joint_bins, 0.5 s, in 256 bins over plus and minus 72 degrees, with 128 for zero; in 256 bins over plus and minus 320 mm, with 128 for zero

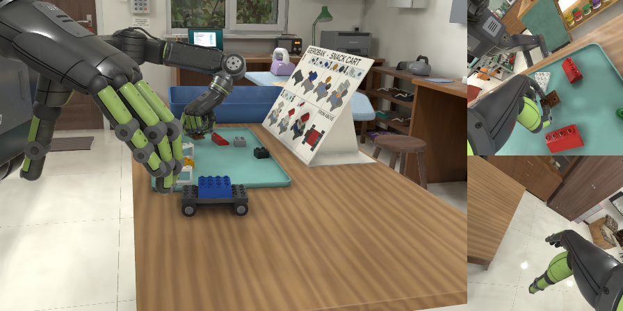R joints 139 88 -105 111 89 -86 23, 402 -422 1047, 1 0 -100, 100 0 1, 96, tips 15 -12 123, 21 106 124, 4 106 125, -13 107 122, -28 104 102. L joints 91 66 -100 72 115 -111 -142, 380 455 827, 1 0 -100, 86 51 1, 7, tips 18 -31 106, 18 -62 108, 6 -44 64, -10 -41 57, -22 -41 52. Torso joints 310. Base. Camera 528 -783 1180, -4 95 -31, 100 4 2

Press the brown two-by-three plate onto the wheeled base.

128 128 128 128 128 128 128 255 128 128 128 128 128 128 128 128 128 128 128 128 128 128 128 136 129 136 153 148 145 189 0 128 128 128 128 128 128 128 128 128 128 128 128 128 128 128 128 128 128 128
